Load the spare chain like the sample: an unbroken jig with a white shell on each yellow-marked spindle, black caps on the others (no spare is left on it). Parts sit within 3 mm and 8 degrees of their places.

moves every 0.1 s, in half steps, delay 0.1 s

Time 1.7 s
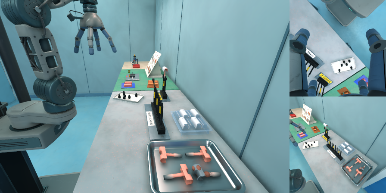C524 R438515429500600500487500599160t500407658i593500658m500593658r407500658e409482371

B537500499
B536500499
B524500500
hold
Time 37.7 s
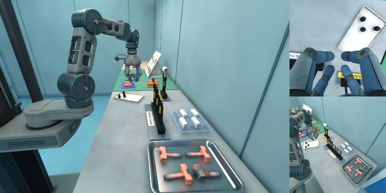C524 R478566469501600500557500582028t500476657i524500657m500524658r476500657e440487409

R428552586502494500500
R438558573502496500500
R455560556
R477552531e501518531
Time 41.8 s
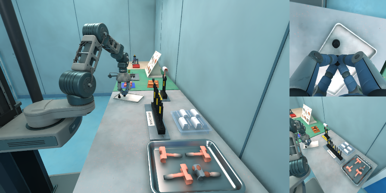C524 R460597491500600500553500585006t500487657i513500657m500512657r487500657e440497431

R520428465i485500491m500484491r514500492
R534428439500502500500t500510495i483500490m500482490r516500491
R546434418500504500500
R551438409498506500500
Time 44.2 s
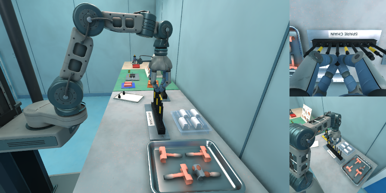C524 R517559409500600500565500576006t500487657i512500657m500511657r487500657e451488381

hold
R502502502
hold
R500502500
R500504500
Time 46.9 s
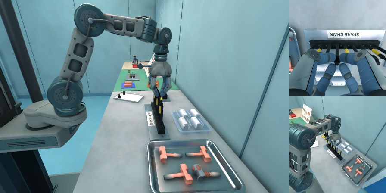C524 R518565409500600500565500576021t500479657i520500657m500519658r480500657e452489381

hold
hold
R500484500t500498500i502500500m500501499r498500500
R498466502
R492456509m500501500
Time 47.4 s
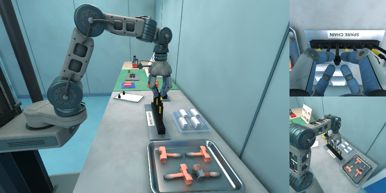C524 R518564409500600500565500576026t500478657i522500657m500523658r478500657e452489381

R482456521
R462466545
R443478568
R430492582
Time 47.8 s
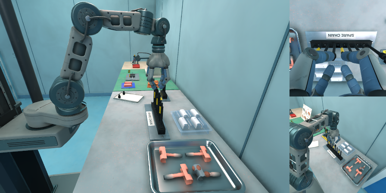C524 R514556414500600500565500576028t500476657i524500657m500524657r477500657e448487383

R425502589
R425508591
R423512589
R423518589
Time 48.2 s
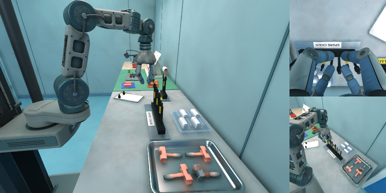C524 R498555432501600500565500576029t500476657i524500657m500524658r477500657e441485388

R425522589
R425524589
R425526589
R425528587
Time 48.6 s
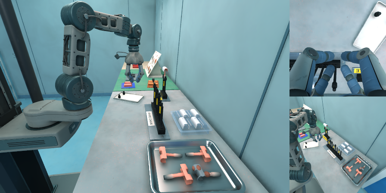C524 R482560451500600499565500576029t500476657i524500657m500524658r477500657e437484395

R427532588
R428536586
R428538586e497512556
R430544582
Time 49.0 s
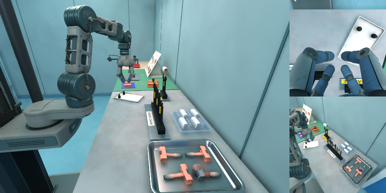C524 R467567469500600499566500576029t500476657i524500657m500524658r477500657e435485406

R435552577
R447558564
R462558545
R480548521
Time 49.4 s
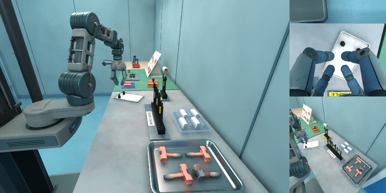C524 R453577485500600499565501576029t500476657i524500657m500524658r477500657e434489420

R495534507
R500518500
hold
hold
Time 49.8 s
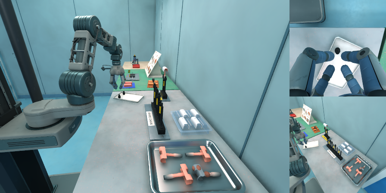C524 R450585488500600500565500576029t500476657i524500657m500524658r477500657e434490424

hold
hold
R502518500
R502538500
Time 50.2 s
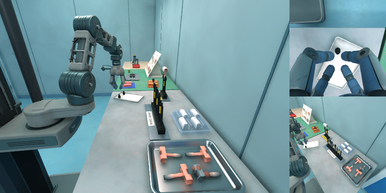C524 R450585488500600500565500576029t500476657i524500657m500524658r477500657e434490424

R502554500
R500560500
R500552498
R500538500
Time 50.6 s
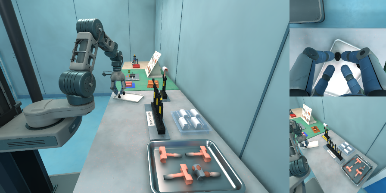C524 R451597488500600499565500576029t500476657i524500657m500524658r477500657e435493428

R500520500
hold
hold
hold
Rt500504500i495500500m500495500r504500500
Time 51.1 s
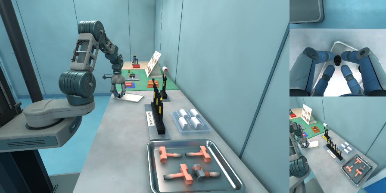C524 R451600488500600500565500576029t500476657i524500657m500524658r477500657e436495430

hold
Rt500504500i495500500m500495500r504500500
Rt500504500i495500500m500495500r504500500
Rt500504500i495500500m500495500r504500500
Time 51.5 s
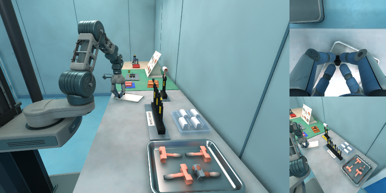C524 R451600488500600500565500576019t500480657i519500657m500519658r480500657e436495430

Rt500504500i495500500m500495500r504500500
Rt500504500i495500500m500495500r504500500
Rt500504500i495500500m500495500r504500500
Ri495500500m500497500r505500500
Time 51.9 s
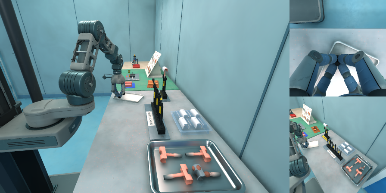C524 R451600488500600500565500576009t500485658i513500658m500513658r485500658e436495430

Rt500502498i495500497m500495497r504500498
Rt500507496i489500493m500488493r510500494
Rt500511494i483500489m500482489r516500490
Rt500511494i482500489m500482489r517500490
hold
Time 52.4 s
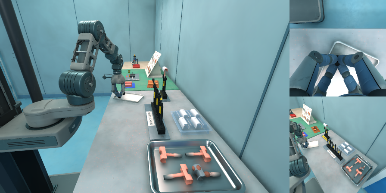C524 R451600488500600500565500576006t500487657i512500657m500512657r487500657e436495430

hold
R500482500
R500464500
R503444496
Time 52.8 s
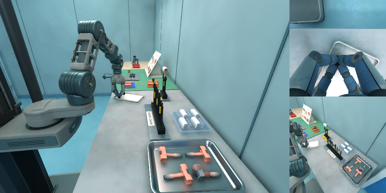C524 R451599488500600500565500576005t500487656i512500657m500512657r487500657e436494429

R506432489
R521428467
R535430445
R549436425
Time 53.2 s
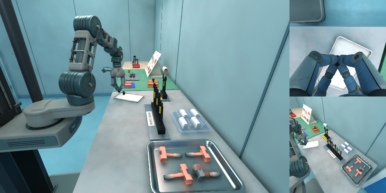C524 R452586485500600500565500576005t500487656i512500657m500512657r487500657e435490422

R554440415
R559446410
R561452409
R562456407
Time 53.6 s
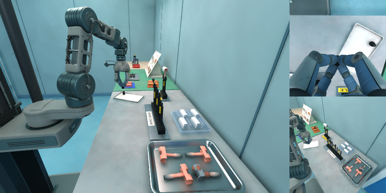C524 R463573468500600500565500576005t500487656i512500657m500512657r487500657e435485405

R564458407
R564462407
R566464407
R566466407
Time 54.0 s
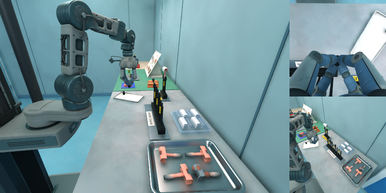C524 R477564449500600500565500576005t500487656i512500657m500512657r487500657e435483391

R568468406
R570470406
R569474408
R571478408e523508471
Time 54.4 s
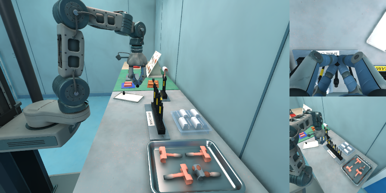C524 R491557429500600500565500576005t500487656i512500657m500511657r487500657e436483383

R573482410
R577490413
R577498421
R568512444
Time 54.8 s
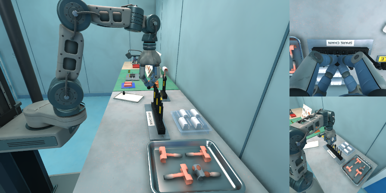C524 R507554410500600500565500576005t500487656i512500657m500511657r487500657e442485378

R552522466
R529526486
R511524498
R500514500
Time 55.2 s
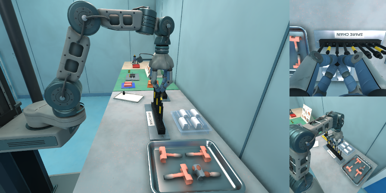C524 R518557401499600500565500576005t500487656i511500657m500512657r487500657e450488377

hold
hold
R500500500
R500502502
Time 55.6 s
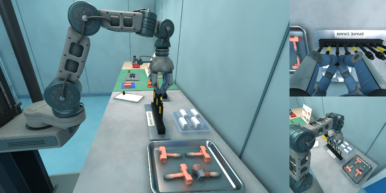C524 R518559401500600500565500576005t500487656i512500657m500511657r487500657e450488377

R500504502
R500504500
R500504500
R500506500
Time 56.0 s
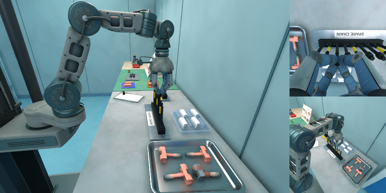C524 R518560402500600500565500576005t500487656i512500657m500511657r487500657e450488377

R500506500
R500508500
R500510500
R500512500t500509495r517500490
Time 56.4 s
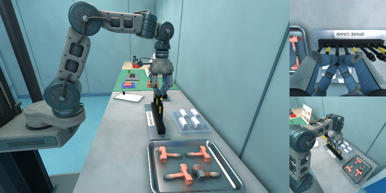C524 R518561402500600500565500576005t500487656i512500657m500511657r487500657e450488377

R500512500
R500512500
R500510500
R500510500
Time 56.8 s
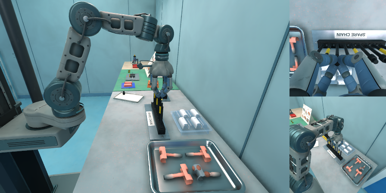C524 R518564402500600500565500576005t500487656i512500657m500511657r487500657e451488377

R500510500
hold
hold
hold
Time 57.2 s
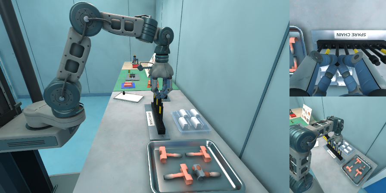C524 R518565402500600500565500576005t500487656i512500657m500511657r487500657e451488377

Rt500505498i491500495m500491495r509500495
Rt500501500i499500500m500501500r499500500
Rt500498500i502500500m500502500r498500500
Rt500496500i504500500m500504500r496500500
Rt500492500i509500500m500509500r493500500
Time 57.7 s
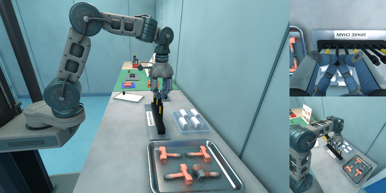C524 R518565402500600500565500576010t500485657i513500658m500514658r485500657e451488377

Rt500493500i509500500
Rt500496500i506500500
Rm500502500
Rt500500501
hold
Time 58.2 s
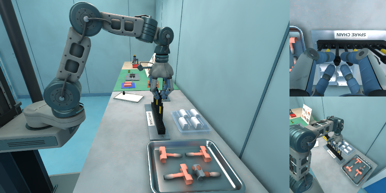C524 R518565402500600500565500576025t500478658i522500657m500522658r478500657e451488377

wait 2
R500484500t500498500i502500500m500502500r498500500
R498466502
R494454511
R486452526
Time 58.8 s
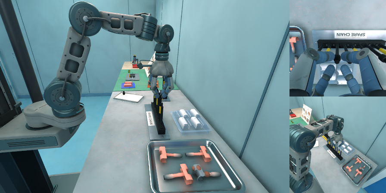C524 R518562402500600500565500576028t500476658i523500657m500523658r477500657e450488377

R469460556
R452472582
R442486598
R439496604
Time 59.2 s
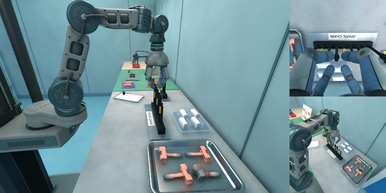C524 R512554412500600500565500576029t500476658i524500657m500524658r476500657e446486381

R439504606
R439508606
R439512606
R439516606
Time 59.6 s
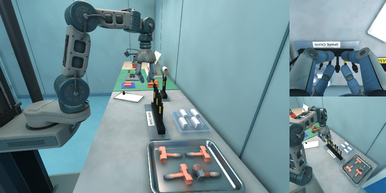C524 R499554434500600499565500576029t500476658i524500657m500524658r476500657e442485389

R439518604
R441520604e500508549
R441524604
R441526602
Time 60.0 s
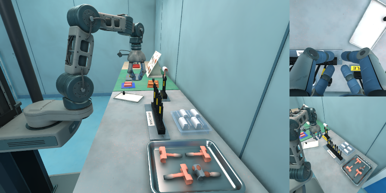C524 R486558456500600499565500576029t500476658i524500657m500524658r476500657e441486400

R439530604
R439532602
R441534600
R443538600
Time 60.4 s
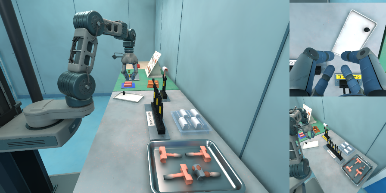C524 R473564477500600499565501576029t500476658i524500657m500524658r476500657e440489415

R444546598
R447554593
R456560574
R469562552
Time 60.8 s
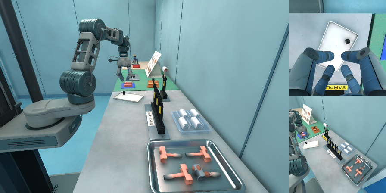C524 R461573498500600499565501576029t500476658i524500657m500524658r476500657e438494432

R486550526
R497536508
R500518500
hold
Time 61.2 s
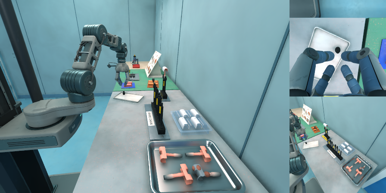C524 R457584505500600499565500576029t500476658i524500657m500524658r476500657e437498439

hold
hold
hold
R500518498
R500538498
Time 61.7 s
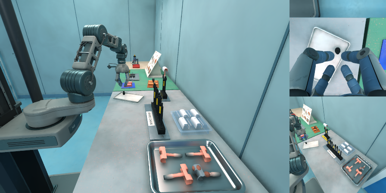C524 R457585505500600500565500576029t500476658i524500657m500524658r476500657e437498439

R500556498
R502560500
R500552500
R500538500502500500500
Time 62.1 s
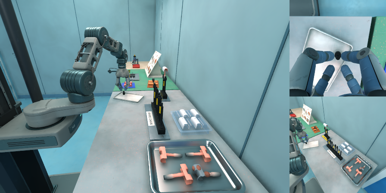C524 R457595505500600500565500576029t500476658i524500657m500524658r476500657e438501442

R500520500
hold
hold
hold
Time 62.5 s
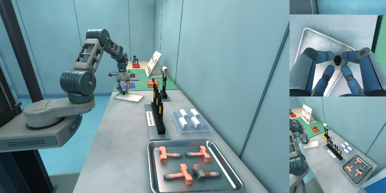C524 R457600505500600500565500576029t500476658i524500657m500524658r476500657e439503443

Rt500506500i495500500m500495500r504500500
hold
Rt500506500i495500500m500495500r504500500
Rt500506500i495500500m500494500r504500500
Rt500506500i495500500m500495500r504500500
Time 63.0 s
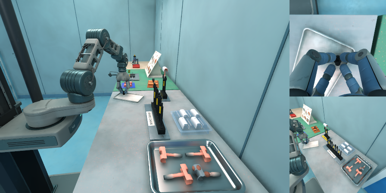C524 R457600505500600500565500576019t500482658i520500658m500519658r480500657e438503443

Rt500506500i495500500m500494500r504500500
Rt500506500i495500500m500494500r505500500
Rt500501499i495500500m500499499r505500500
Ri499500500r505500500
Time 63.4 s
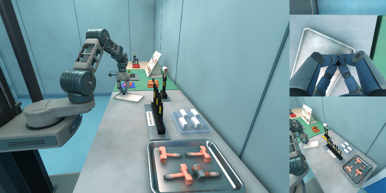C524 R457600505500600500565500576008t500488659i514500658m500515659r484500657e438503443

Rt500504498i498500499m500496498r501500500
Rt500509497i491500495m500489495r506500496
Rt500512495i484500491m500483492r513500492
Ri486500492
Rr512500494
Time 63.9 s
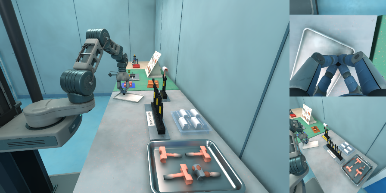C524 R457600505500600500565500576006t500489658i512500657m500514658r487500657e438503443

Ri487500493
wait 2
R500484500
R500466500
R501444496
R504432488
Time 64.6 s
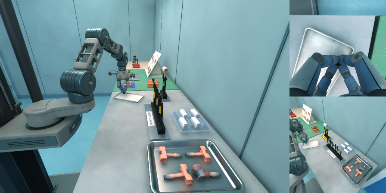C524 R457597505500600500565500576006t500489658i512500657m500514658r487500657e438501442

R514426464
R526428437t500511494i485500492m500483491r514500492
R534434414t500512493i483500491m500481490r515500491
R538442405t500514493i482500490m500479489r517500490e508470410
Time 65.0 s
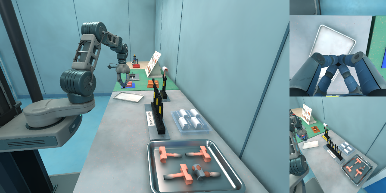C524 R460582498500600501565499576005t500489658i512500657m500514658r487500657e438495432

R540448399t500513493
R543454396i482500489m500480489
R543458396
R543462396
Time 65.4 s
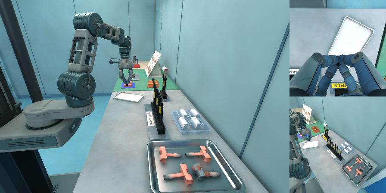C524 R468571477500600501565499576005t500489658i512500657m500514658r488500657e439488413

R545462394
R546466392
R548468392
R548470392
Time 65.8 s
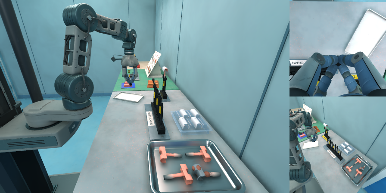C524 R478563455500600501565499576005t500489658i512500657m500514658r488500657e438484396

R549472394
R549474394
R552476393
R552478393
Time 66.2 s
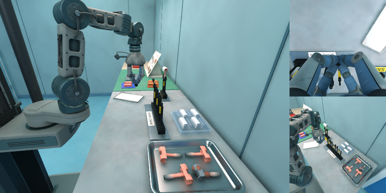C524 R488557433500600501565499576005t500489658i512500657m500514658r488500657e436483383

R554480393
R554484393
R557488396
R561492398
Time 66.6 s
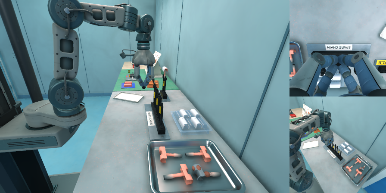C524 R499553410500600501565499576005t500489658i512500657m500514658r488500657e436483375

R564500403
R565510411
R558520438
R546528467
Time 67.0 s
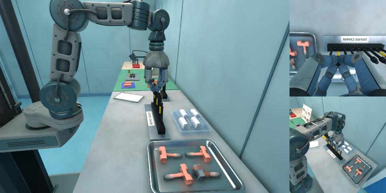C524 R513553390499600501565500576005t500489658i512500657m500514658r488500657e443485370

R526528488
R509524497e507508495
R500514500
hold
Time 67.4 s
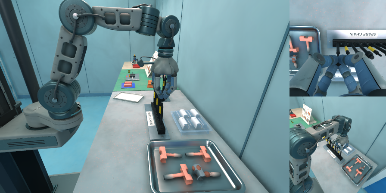C524 R519558385500600501565500576005t500489658i512500657m500514658r488500657e449488369

hold
R500500502
R500500502
R500502502
